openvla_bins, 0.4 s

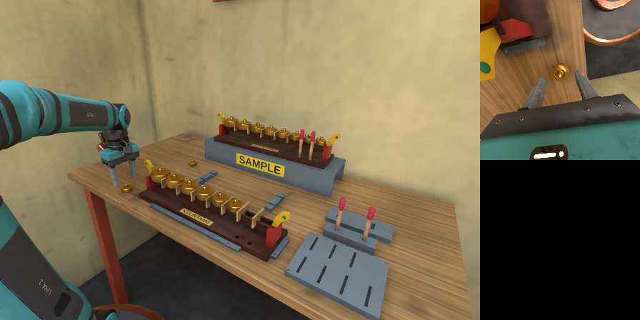R -404 67 892, -2 91 41, -56 33 -76, 56. Base. Camera 479, 1 -91 -41

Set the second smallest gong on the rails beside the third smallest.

128 147 137 128 128 128 131 128 128 128
